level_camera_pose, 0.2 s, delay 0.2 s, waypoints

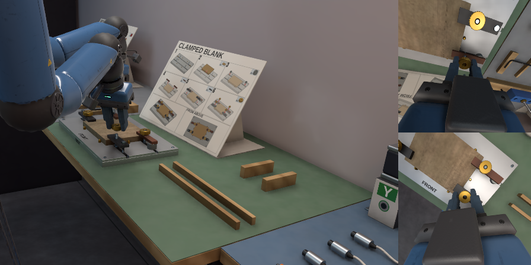R -187 343 1059, 7 91 40, 98 0 -18, 28. L -238 346 1286, 0 100 0, -63 0 78, 28. Base. Camera 429, 3 31 95, 100 -8 0
R453586515507591540598500482028 L440586572500600500437500578028 B500500500

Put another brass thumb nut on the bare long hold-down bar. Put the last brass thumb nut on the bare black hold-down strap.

R453586515507591541598501481000 L440587572500600500437500578000
